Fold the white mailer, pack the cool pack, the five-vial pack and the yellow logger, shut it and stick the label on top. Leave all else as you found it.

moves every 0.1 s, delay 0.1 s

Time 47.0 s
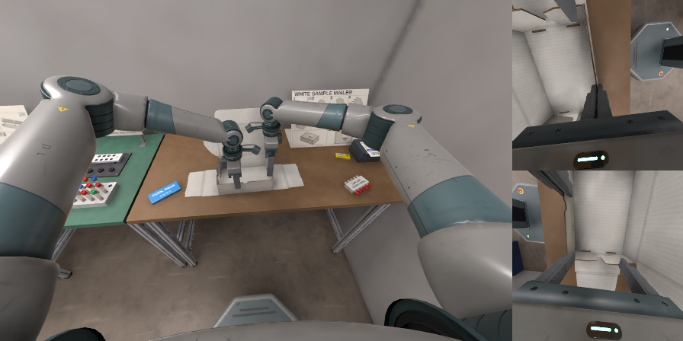C548 R512642383500600496498504600108e583562341 L478649361501600497512497401002e408543332 E496547

R502507484499501500500
R501508490501501500500
R500509495503500500500
R500509497503500500500
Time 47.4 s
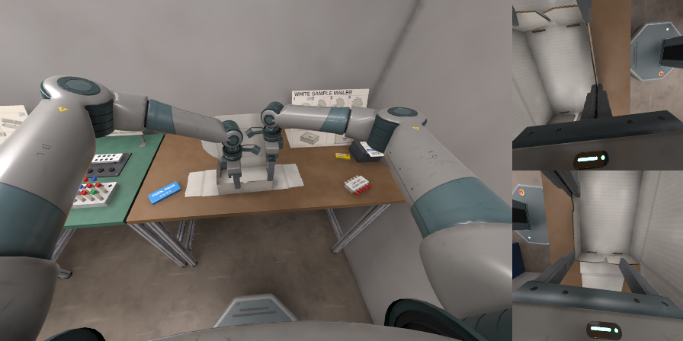C547 R512643380500600498499502600107e586563340 L478649361501600497512497401002e408543332 E496547

R500510498
hold
hold
hold
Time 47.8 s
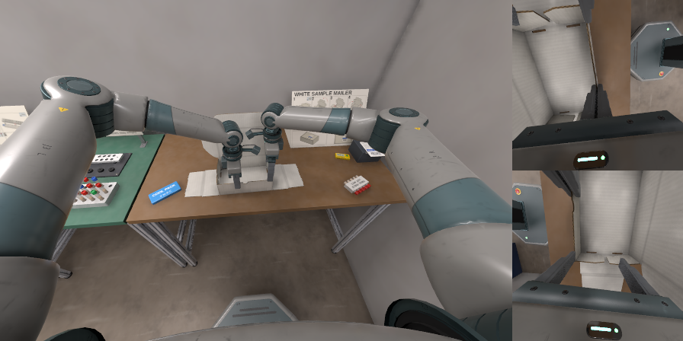C547 R512643380500600499499501600107e586563341 L478650362501600497512497401002e408544333 E496547

L499512499501500501521
L499512499503500501500
hold
L501499500502500500500
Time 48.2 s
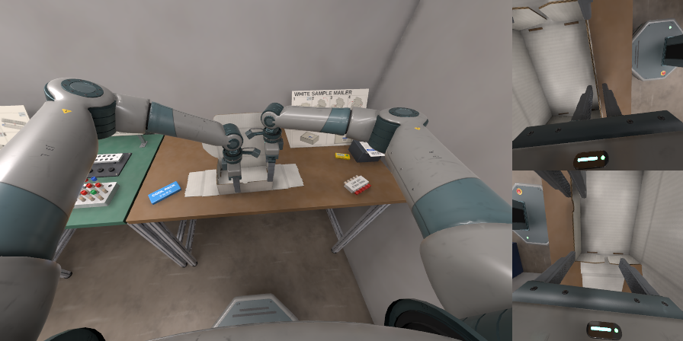C548 R512643379500600498499502600107e586563340 L478653361500600499512499401023e409545332 E496547

L500483499
L498469499501499500500
L490453502500492498500e482471491
L478447505500484495500e466469484
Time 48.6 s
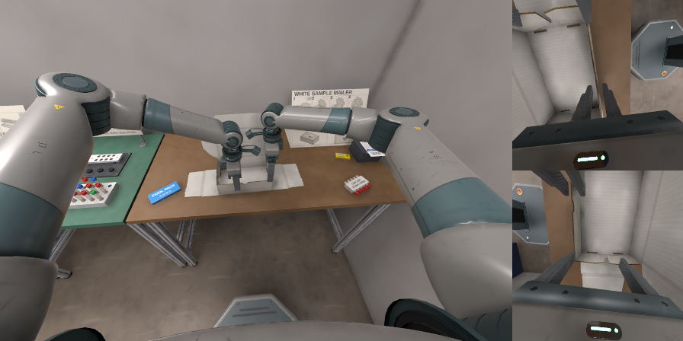C548 R512643379500600498499502600108e586563340 L477645361501600500514500401023e406539331 E496547

L459457510499474492500e449478477
Re499503500 L442474515499468489476e434494470
L430490518497464488500e430507466
L426497519496463488500e433513464
